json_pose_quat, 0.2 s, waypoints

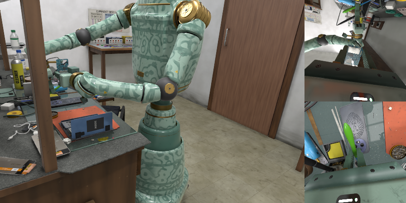R 524 -242 76, -26 0 -96, -2 100 0, 12. L 513 -27 212, 15 -99 0, 99 15 0, 45. Base. Camera 736 920 450, -55 -76 -35, -82 57 6
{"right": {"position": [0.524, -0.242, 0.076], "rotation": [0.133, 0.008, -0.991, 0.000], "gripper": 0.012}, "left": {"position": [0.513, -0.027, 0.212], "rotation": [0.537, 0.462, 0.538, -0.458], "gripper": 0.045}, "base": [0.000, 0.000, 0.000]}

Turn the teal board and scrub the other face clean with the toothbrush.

{"right": {"position": [0.522, -0.242, 0.067], "rotation": [0.138, 0.008, -0.990, 0.000], "gripper": 0.000}, "left": {"position": [0.514, -0.028, 0.212], "rotation": [0.536, 0.461, 0.538, -0.458], "gripper": 0.040}}
